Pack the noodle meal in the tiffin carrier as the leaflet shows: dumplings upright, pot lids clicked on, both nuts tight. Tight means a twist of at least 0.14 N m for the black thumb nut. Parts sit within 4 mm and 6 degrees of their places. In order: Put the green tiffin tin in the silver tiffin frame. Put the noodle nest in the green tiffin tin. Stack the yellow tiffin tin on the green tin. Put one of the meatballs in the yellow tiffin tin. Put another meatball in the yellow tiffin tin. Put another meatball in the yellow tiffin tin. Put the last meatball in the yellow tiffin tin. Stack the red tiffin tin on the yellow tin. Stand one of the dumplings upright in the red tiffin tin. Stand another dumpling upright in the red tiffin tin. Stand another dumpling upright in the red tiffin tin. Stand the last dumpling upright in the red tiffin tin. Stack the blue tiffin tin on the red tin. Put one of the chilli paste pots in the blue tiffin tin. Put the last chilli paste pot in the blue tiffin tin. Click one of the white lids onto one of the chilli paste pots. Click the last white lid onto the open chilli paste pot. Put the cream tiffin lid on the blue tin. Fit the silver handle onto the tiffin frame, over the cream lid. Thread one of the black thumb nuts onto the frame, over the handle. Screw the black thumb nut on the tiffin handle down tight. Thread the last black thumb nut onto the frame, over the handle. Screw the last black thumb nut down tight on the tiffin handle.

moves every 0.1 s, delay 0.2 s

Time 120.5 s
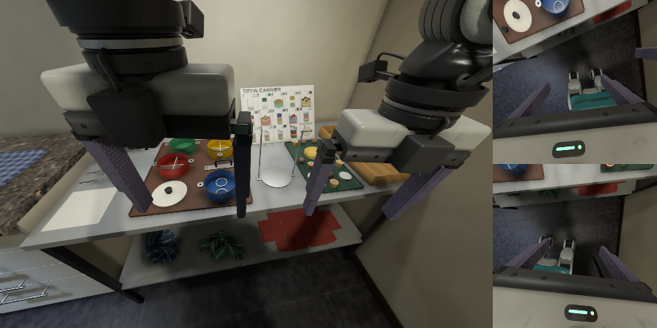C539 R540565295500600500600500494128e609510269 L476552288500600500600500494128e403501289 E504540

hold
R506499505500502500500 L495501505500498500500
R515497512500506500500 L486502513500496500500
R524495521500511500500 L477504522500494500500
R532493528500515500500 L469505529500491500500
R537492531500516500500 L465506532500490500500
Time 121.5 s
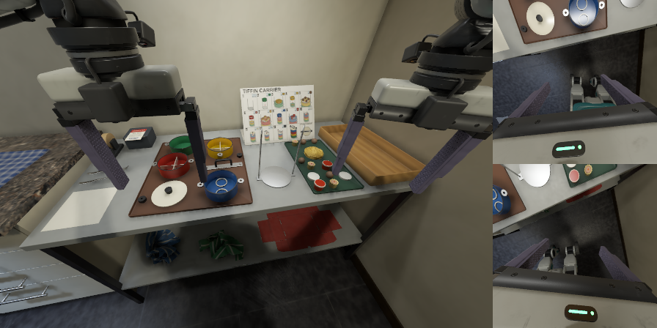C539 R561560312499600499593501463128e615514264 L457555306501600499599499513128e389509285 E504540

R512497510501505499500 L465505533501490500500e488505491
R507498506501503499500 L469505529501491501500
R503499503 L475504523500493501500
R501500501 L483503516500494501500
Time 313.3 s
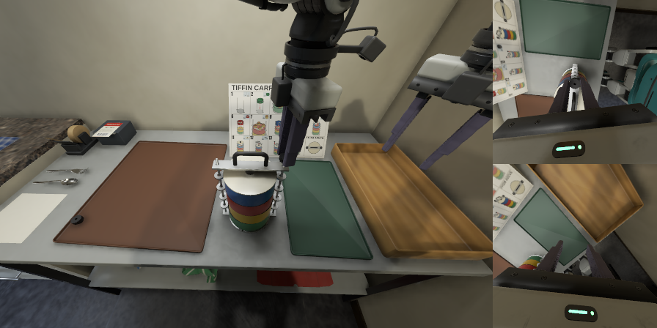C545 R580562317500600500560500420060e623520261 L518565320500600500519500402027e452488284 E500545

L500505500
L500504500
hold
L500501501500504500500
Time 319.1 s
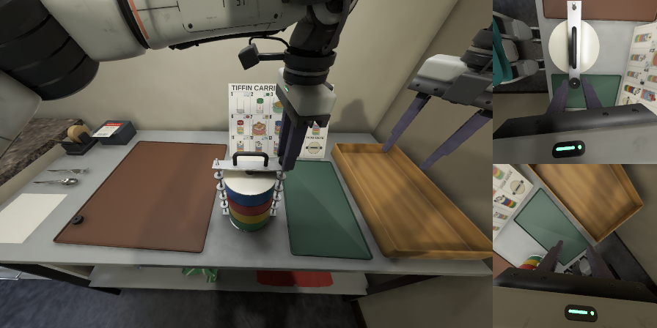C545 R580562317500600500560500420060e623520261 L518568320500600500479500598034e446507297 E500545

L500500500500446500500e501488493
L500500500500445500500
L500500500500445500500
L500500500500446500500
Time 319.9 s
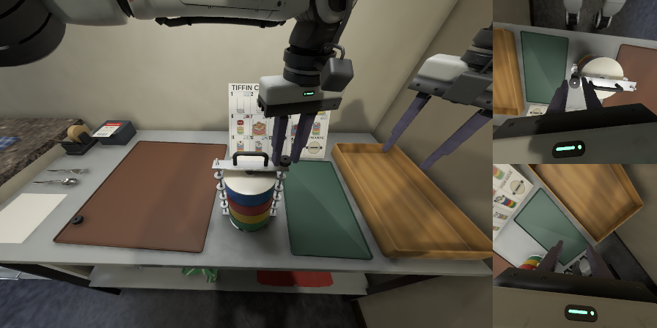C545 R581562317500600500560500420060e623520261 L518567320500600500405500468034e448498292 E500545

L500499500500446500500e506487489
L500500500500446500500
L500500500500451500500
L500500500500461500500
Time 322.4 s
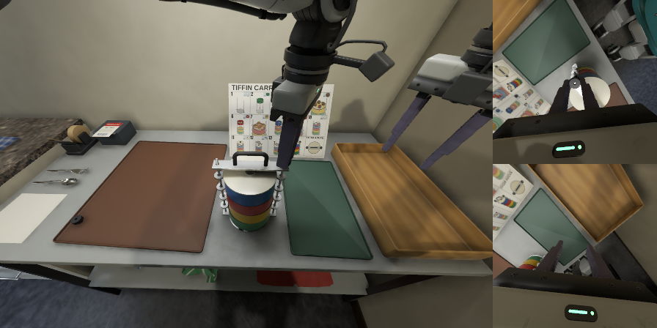C545 R580562317500600500560500420060e623520261 L518567319500600500440500420027e450492287 E500545

L500501500500558500500
L500501500500558500500e497510507
L500501500500558500500
L500501500500558500500
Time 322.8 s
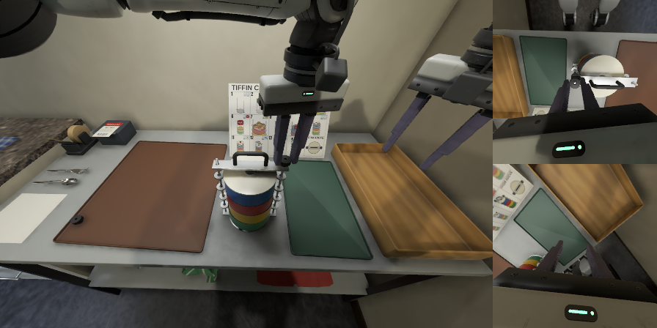C545 R580562317500600500560500420060e623520261 L518567319500600500400500497027e448497291 E500545

L500501500500557500500
L500501501500557500500
L500501501500558500500
L500501500500558500500
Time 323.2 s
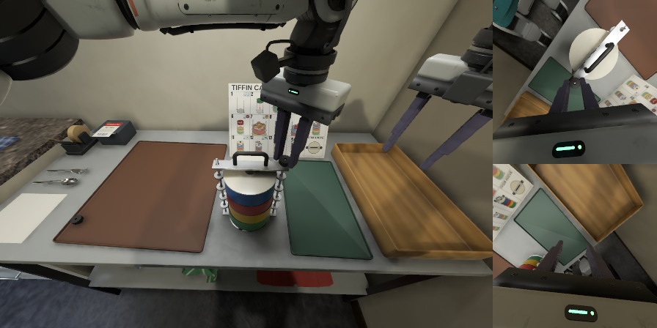C545 R581562317500600500560500420060e623520261 L518567319500600500435500576027e447502295 E500545

L500501500500558500500e499507503
L500501501500558500500
L500501501500557500500
L500501501501557500500
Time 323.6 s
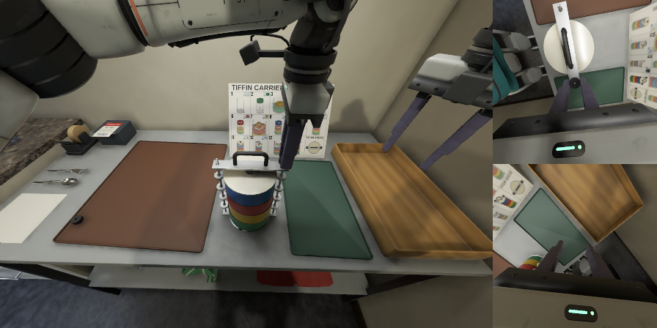C545 R580562317500600500560500420060e623520261 L518567319500600500519500598027e446507297 E500545

L500501501501558500500
L500501501500558500500
L500501501500557500500
L500501500500557500500
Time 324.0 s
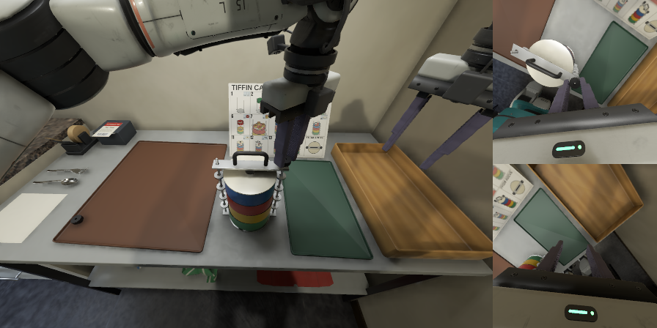C545 R580562317500600500560500420060e623520261 L518567320500600500588500547027e446511299 E500545

L500501500500558500500
L500501501500558500500
L500501501500558500500e500503501
L500501500500554500500
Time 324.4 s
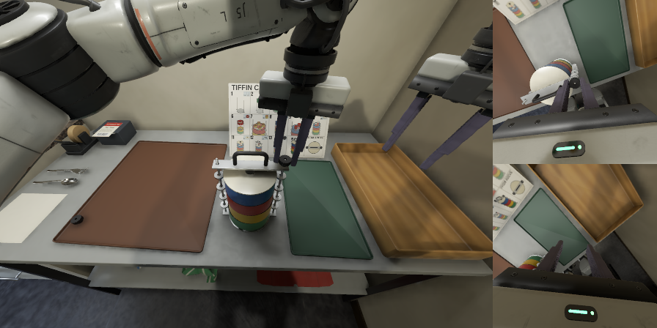C545 R580562317500600500560500420060e623520261 L518567320500600500592500461027e446514300 E500545

L500501500500533500500
L500501500500511500500
hold
hold
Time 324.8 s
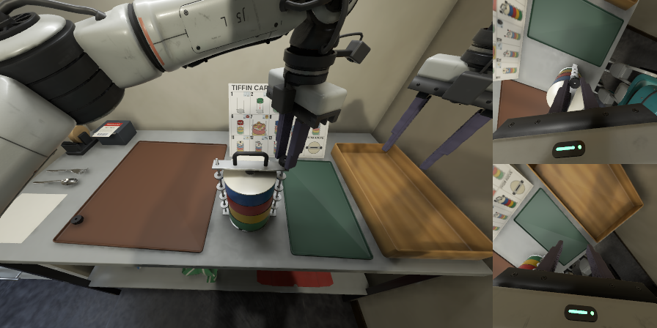C545 R580562317500600500560500420060e623520261 L518567320500600500543500410027e447516300 E500545

L500501501500500500510
L500501501500500500507
hold
hold
L500500499500487500500
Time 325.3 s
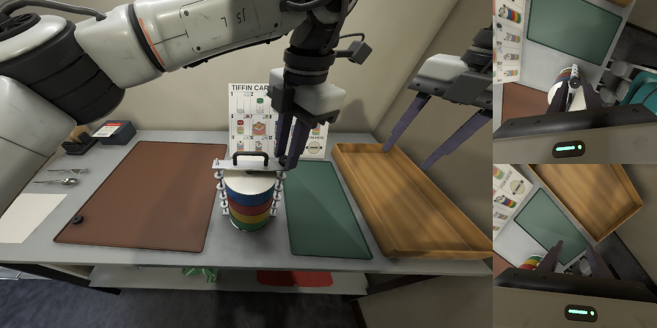C545 R580562317500600500560500420060e623520261 L518567320500600500541500409037e447516300 E500545

L500499499500463500500
L500499500500447500500
L500500500500443500500
L500500500500442500500
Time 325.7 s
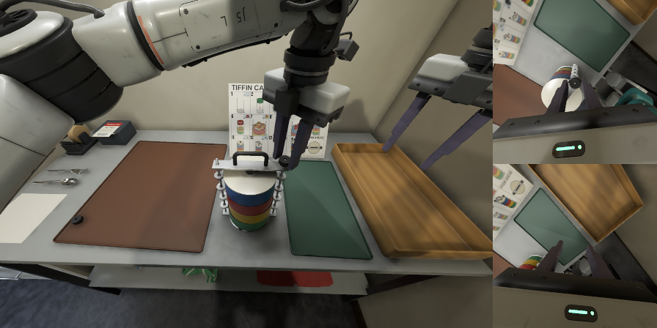C545 R581562317500600500560500420060e623520261 L518567320500600500572500431034e447515300 E500545

L500500500500442500500
L500500500500442500500
L500500500500443499500
L500500500500443499500e498489496
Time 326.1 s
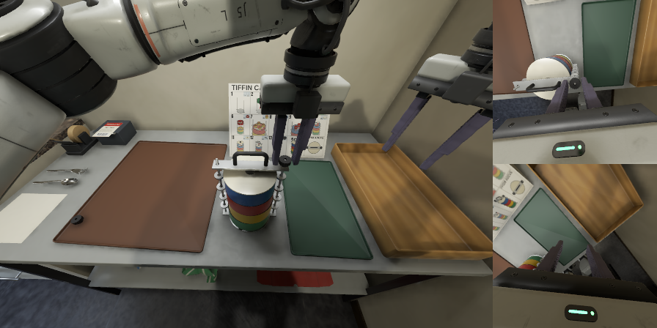C545 R580562317500600500560500420060e623520261 L518568320500600500599500513034e447513299 E500545

L500500500500442500500
L500499500500442500500
L500500500500442500500
L500500500500442499500
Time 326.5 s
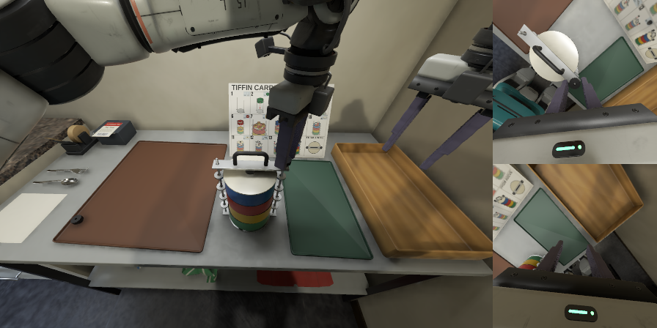C545 R580562317500600500560500420060e623520261 L518567320500600500552500585034e446509298 E500545

L500500500500443499500
L500500500500443500500
L500500500500442500500
L500500500500442500500e502486493
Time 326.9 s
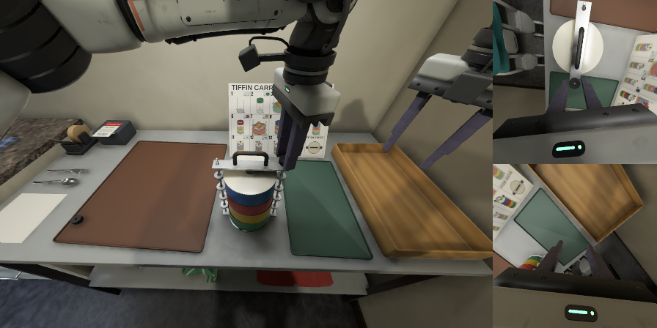C545 R580562317500600500560500420060e623520261 L518567320500600500467500594034e446505296 E500545

L500500500500443500500
L500499500500443500500
L500500500500442500500
L500500500500442500500
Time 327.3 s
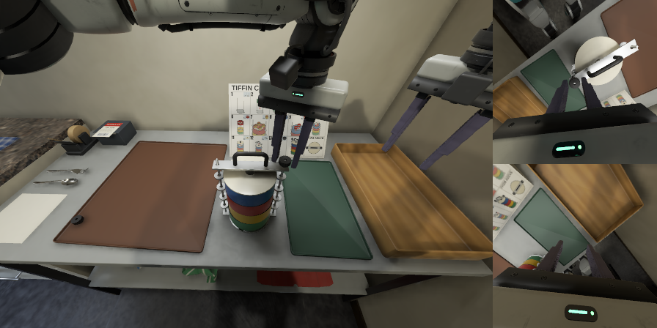C545 R580562317500600500560500420060e623520261 L517568320500600500406500533034e447500293 E500545

L500500500500443500500
L500500500500443500500
L500500500500443500500e507486488
L500500500500442500500
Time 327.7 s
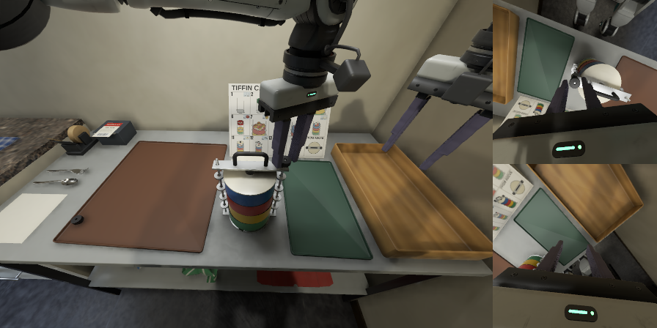C545 R581562317500600500560500420060e623520261 L518568320500600500415500447034e449495290 E500545

L500499500500442500500
L500500500500443500500
R500500500 L500500500500443500500
L500500500500456500500
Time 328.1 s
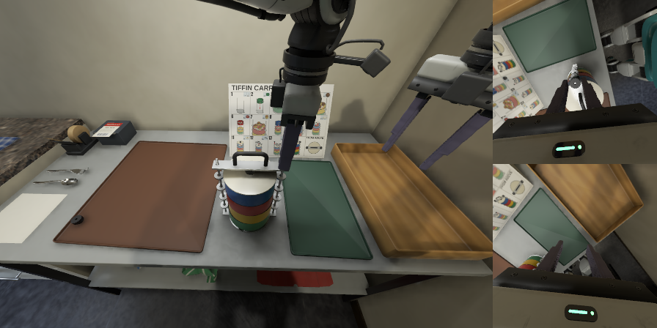C545 R581562317500600500560500420060e623520261 L517568320500600500488500401034e452490285 E500545

L500500500500479500500
L500500500
hold
hold
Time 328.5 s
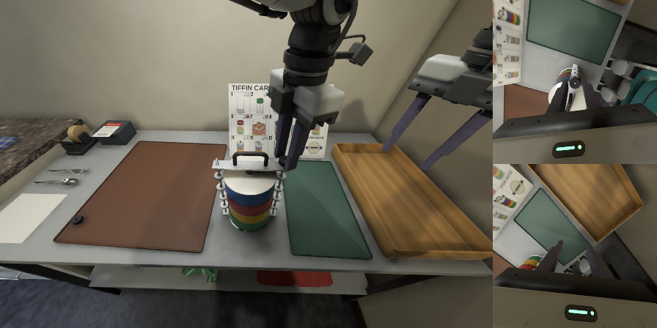C545 R581562317500600500560500420060e623520261 L518568320500600500539500408034e454486281 E500545

L500500500500501500489
L500500500
L500500500500500500500
hold
hold
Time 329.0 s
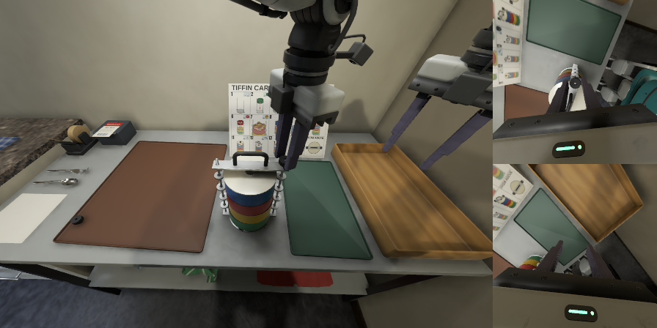C545 R581562317500600500560500420060e623520261 L518568320500600500538500408027e454486281 E500545

hold
L500500500500512500494
L500500500500535500500e496505505
L500500500500549500500
L500500500500553500500
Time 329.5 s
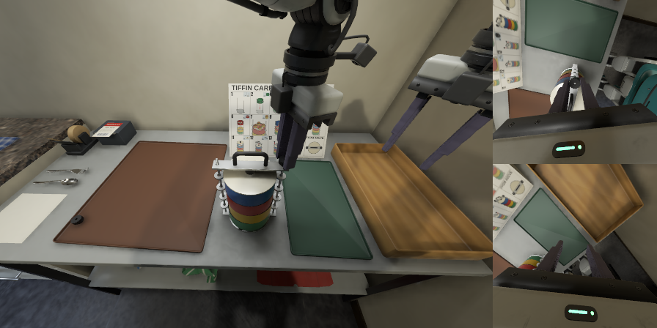C545 R581562317500600500560500420060e623520261 L518568320500600500524500403027e454487281 E500545

L500500500500554500500
L500500500500554500500
L500500500500554500500
L500500500500554500500
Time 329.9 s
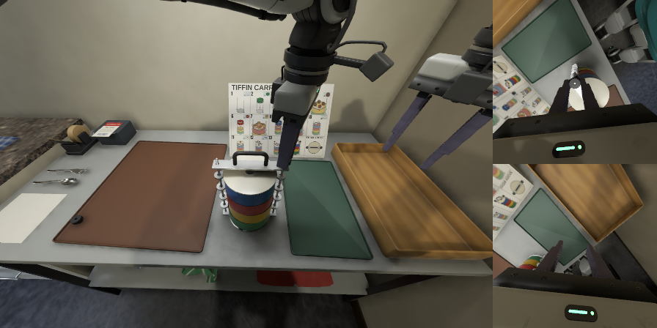C545 R581562317500600500560500420060e623520261 L518567320500600500445500417027e451491286 E500545

L500500500500554500500
L500500500500554500500
L500500500500554500500
L500500500500554500500e497508506
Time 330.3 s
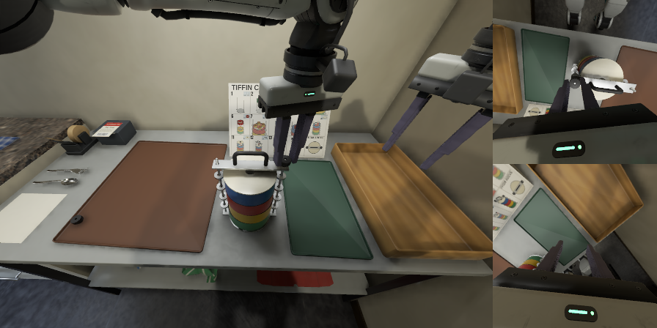C545 R581562317500600500560500420060e623520261 L518567320500600500401500485027e448496290 E500545

L500500500500554500500
L500500500500554500500
L500500500500554500500
L500500500500554500500
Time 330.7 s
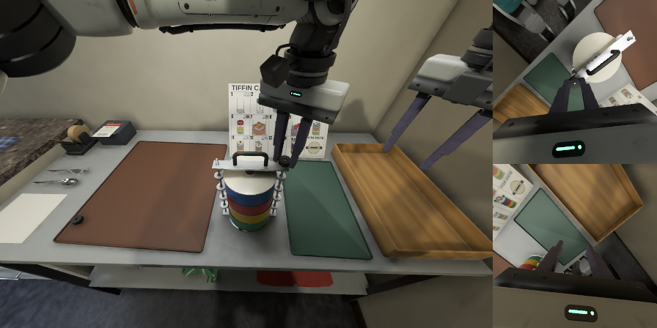C545 R581562317500600500560500420060e623520261 L518568320500600500423500564027e447501294 E500545

L499500500500554500500
L499500500500554500500
L500500500500554500500
L500500500500553500500e500506502
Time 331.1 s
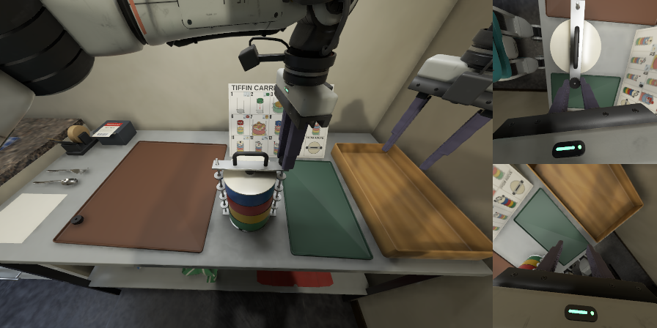C545 R581562317500600500560500420060e623520261 L518568320500600500495500600027e446506296 E500545

L500500500500553500500
L500500500500554500500
L499500500500555500500
L500500500500554500500
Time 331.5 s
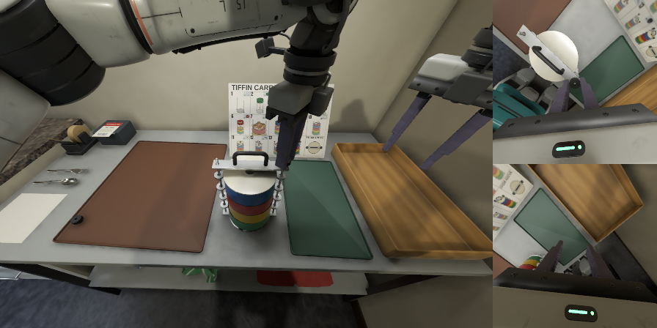C545 R581562317500600500560500420060e623520261 L518567320500600500571500571027e446509298 E500545

L500500500500554500500
L500500500500554500500
L500500500500554500500
L500500500500554500500
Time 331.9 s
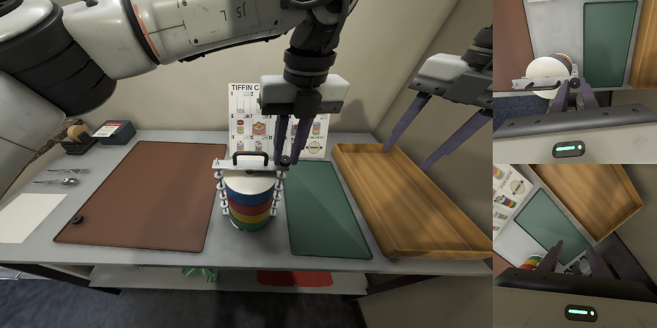C545 R581562317500600500560500420060e623520261 L518568320500600500600500495027e446513299 E500545

L500500500500554500500
L500500500500554500500e499503501
L500500500500542500500
L500500500500519500500
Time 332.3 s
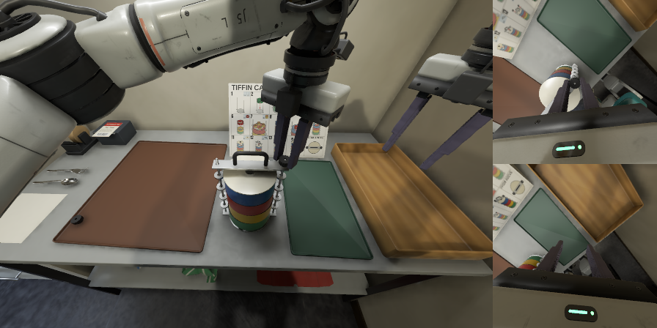C545 R581562317500600500560500420060e623520261 L518568320500600500563500422027e447516300 E500545

hold
hold
L500500500500500500510
L500500500500500500507
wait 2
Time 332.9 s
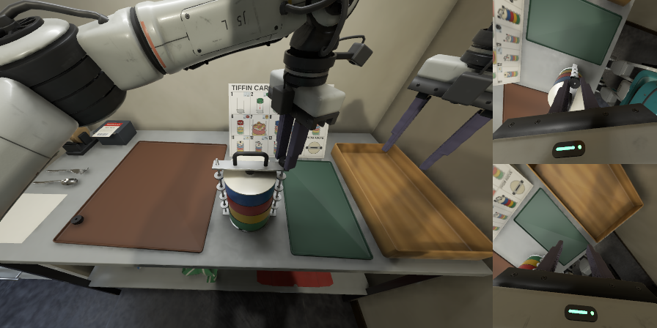C545 R581562317500600500560500420060e623520261 L518568320500600500540500408027e447517301 E500545

L500500500500496500500
L500500500500477500500
L500500500500457500500
L500500500500448500500
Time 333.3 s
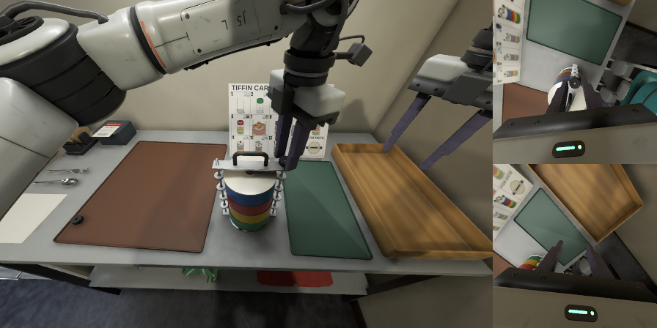C545 R581562317500600500560500420060e623520261 L518568320500600500542500409034e447517300 E500545

L500500500500446500500
L500500500500446500500
L500500500500446499500
L500500500500446499500e498491497
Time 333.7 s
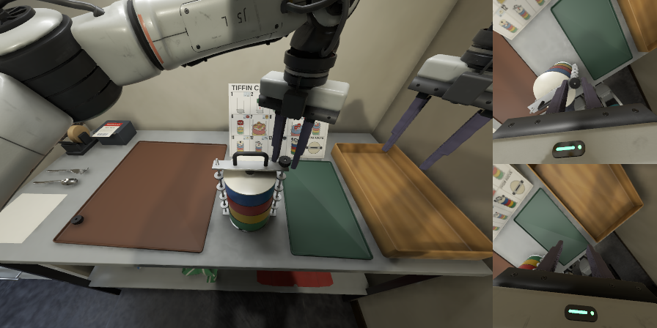C545 R581562317500600500560500420060e623520261 L518568320500600500592500462034e447515300 E500545

L499500500500446500500
L500500500500446500500
L500500500500446500500
L500500500500446500500
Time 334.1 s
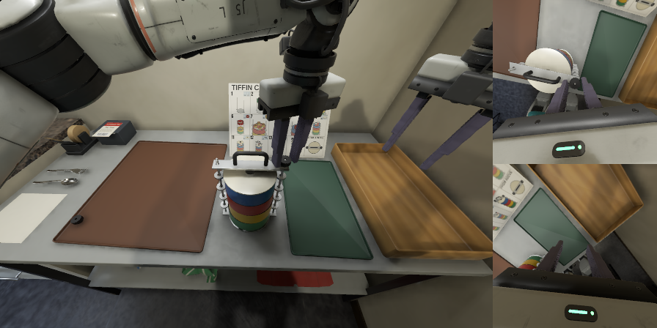C545 R581562317500600500560500420060e623520261 L517568320500600500590500543034e446511299 E500545

L500500500500446499500
L500500500500446499500
L500500500500446500500e501489495
L500500500500446500500
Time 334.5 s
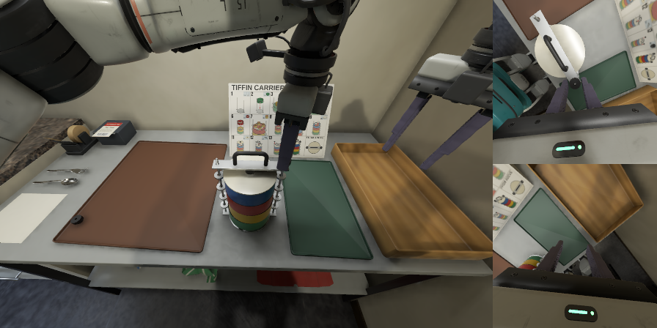C545 R581562317500600500560500420060e623520261 L517568320500600500529500596034e446508297 E500545

L500499500500447500500
L500500500500447500500
L501500500500446500500
L500500500500446500500
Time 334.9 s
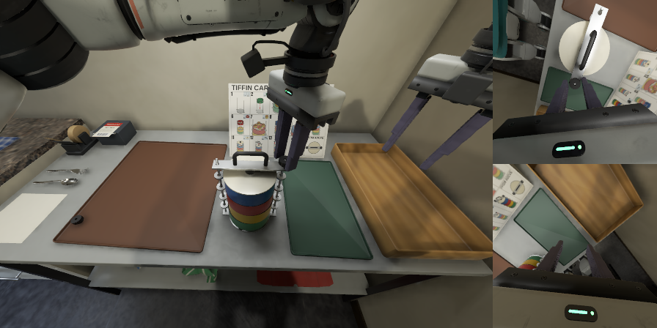C545 R581562317500600500560500420060e623520261 L517568320500600500448500586034e446504295 E500545

L500500500500446500500e502487492
L500500500500446500500
L500500500500446500500
L500500500500446500500
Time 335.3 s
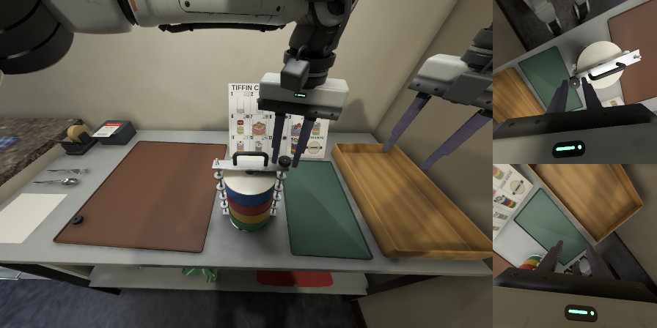C545 R581562317500600500560500420060e623520261 L518568320500600500402500519034e448499293 E500545

L500499500501446500500
L500500500500447500500
L500500500500447500500
L500500500500446500500
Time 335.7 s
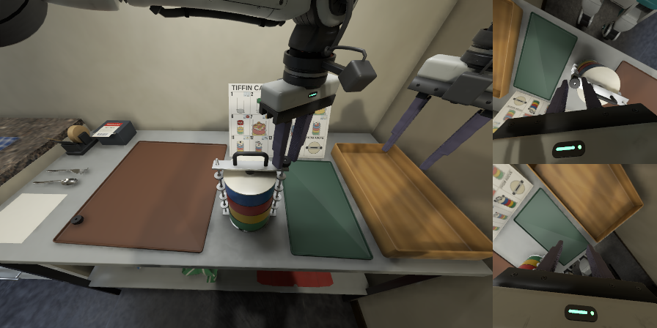C545 R581562317500600500560500420060e623520261 L518568320500600500420500440034e449494289 E500545

L500500500500446500500e508487487
L500500500500446500500
L500499500500450500500
L500499500500470500500
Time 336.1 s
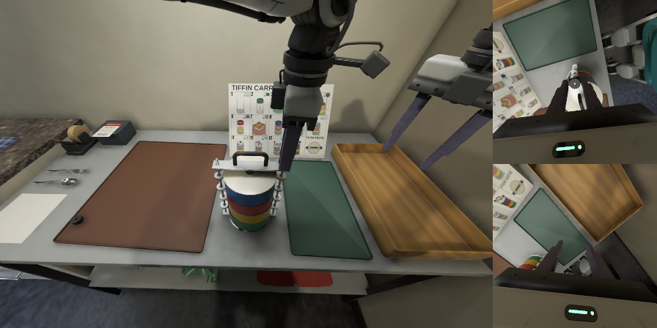C545 R581562317500600500560500420060e623520261 L518568320500600500491500400034e452489284 E500545

L500500500500490500500e504497495
hold
hold
L500500500500501500489
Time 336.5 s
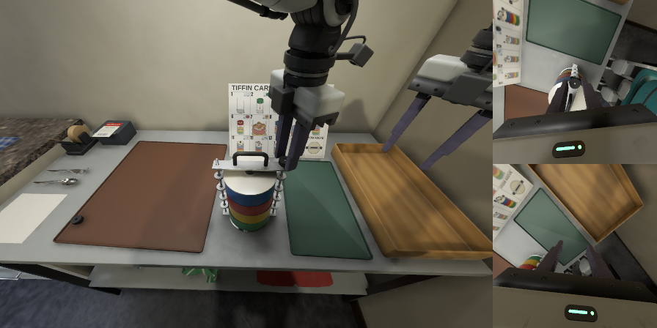C545 R581562317500600500560500420060e623520261 L518568320500600500539500408034e455486280 E500545

hold
hold
hold
hold
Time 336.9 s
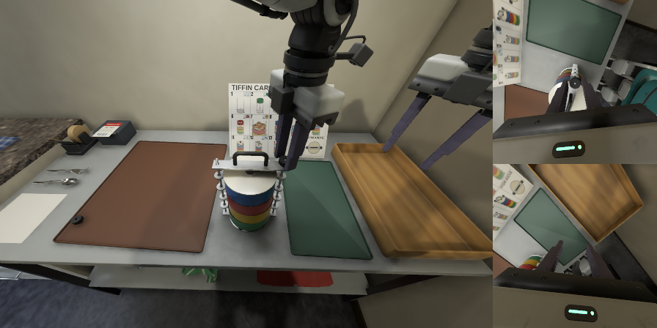C545 R581562317500600500560500420060e623520261 L518568320500600500538500408034e455486280 E500545

hold
L500500500500503500500
L500500500500523500494
L500500500500544500500
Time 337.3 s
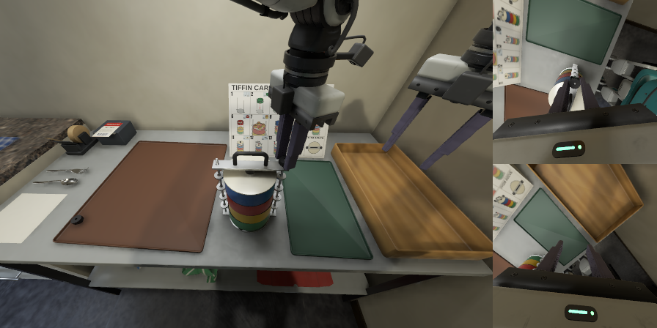C545 R581562317500600500560500420060e623520261 L518568320500600500538500408027e455486280 E500545

L500500500500552500500
L500500500500553500500
L500500500500554500500
L500500500500554500500
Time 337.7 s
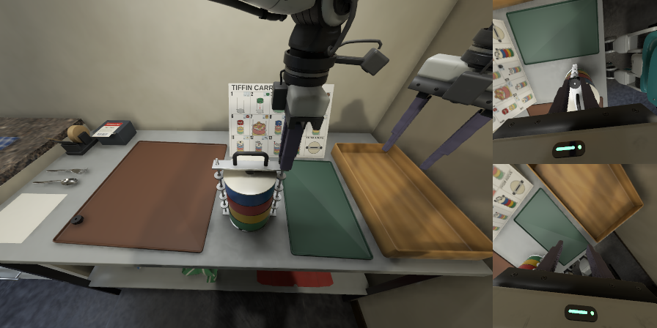C545 R581562317500600500560500420060e623520261 L518568320500600501483501401027e452489284 E500545

L500500500500554500500
L500500500500554500500
L500500500500554500500
L500500500500553500500
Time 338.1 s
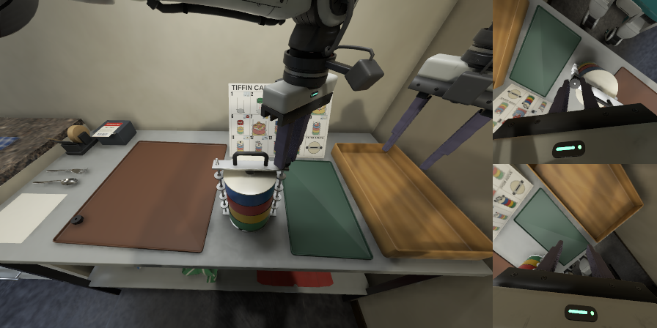C545 R581562317500600500560500420060e623520261 L518568320500600500416500446027e449494289 E500545

L500500500500553500500e498508506
L500500500500554500500
L500500500500554501500
L499500500500554501500
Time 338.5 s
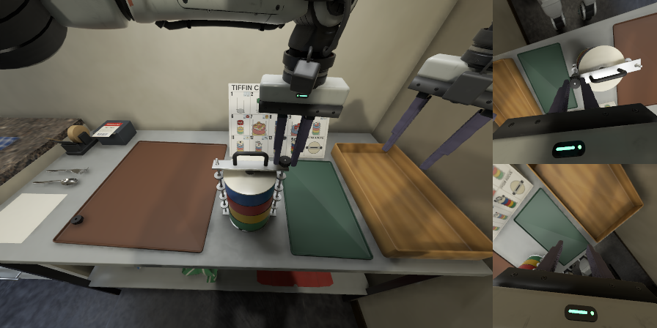C545 R581562317500600500560500420060e623520261 L518568320500600500403500526027e447499293 E500545

L499500500500554500500
L499500500500554500500
L499500500500554500500
L500500500500554500500
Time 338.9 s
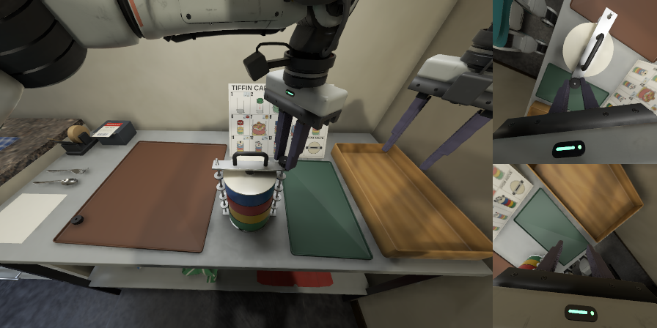C545 R581562317500600500560500420060e623520261 L518568320500600500455500589027e446504296 E500545

L500500500500554500500
L499500500500554500500e499505502
L499500500500554500500
L499500500500553500500
